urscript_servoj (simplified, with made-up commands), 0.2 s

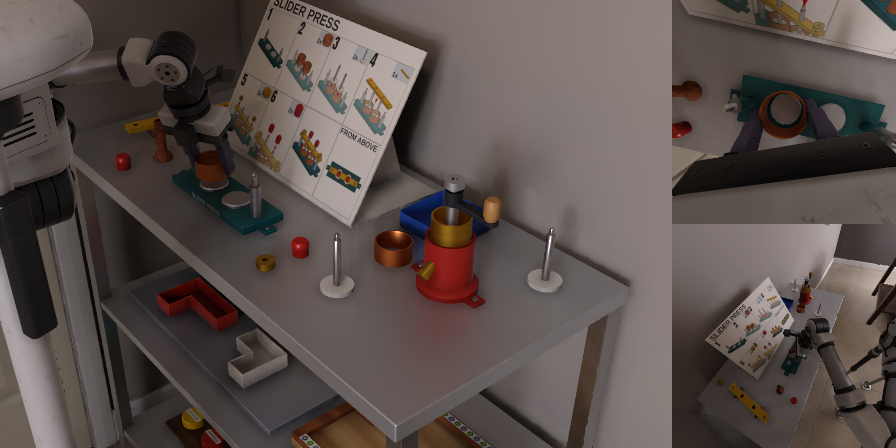R joints -77 90 76 138 97 92 -70, 625 56 58, 32 5 -94, 18 -98 1, 58. Torso joints 595. Base. Camera -301 -924 745, 68 52 -52, 61 -79 -1
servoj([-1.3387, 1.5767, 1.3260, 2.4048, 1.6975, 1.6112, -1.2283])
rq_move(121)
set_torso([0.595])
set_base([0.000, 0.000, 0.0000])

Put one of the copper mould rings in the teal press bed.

servoj([-1.3414, 1.5664, 1.3527, 2.4120, 1.7241, 1.6004, -1.2319])
rq_move(144)
